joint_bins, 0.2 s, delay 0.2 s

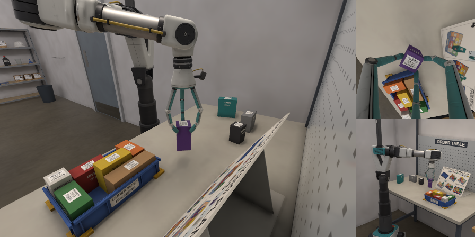R joints 80 93 -93 109 -94 78 -90, 353 -464 164, -1 0 -100, 28 -96 0, 56, tips 0 -44 200, 24 17 203, -26 17 203. Torso joints 491. Base. Camera 470 -982 432, -23 88 -41, 97 24 -4

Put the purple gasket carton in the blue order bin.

128 136 130 133 130 131 169 60 128 128 128 128 128 128 128 128 128 126 128 128 128
